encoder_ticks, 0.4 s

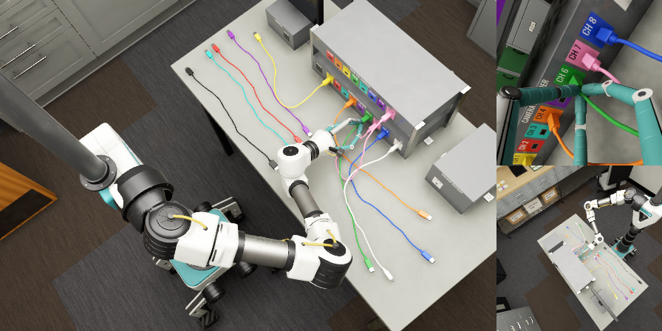R joints 63 47 -110 108 -22 -67 -66, 672 -161 50, 93 -1 -37, -37 1 -93, 3, tips 0 -6 196, 6 6 198, -6 6 198. Torso joints 396. Base. Camera 144 -611 1428, 11 38 -92, 79 -60 -15
2769,2582,792,3278,1793,1285,1300,3,0,-6,196,6,6,198,-6,6,198,396,0,0,2048

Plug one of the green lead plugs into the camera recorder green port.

2777,2574,800,3254,1803,1304,1299,0,0,1,195,-7,-4,193,7,-4,193,396,0,0,2048
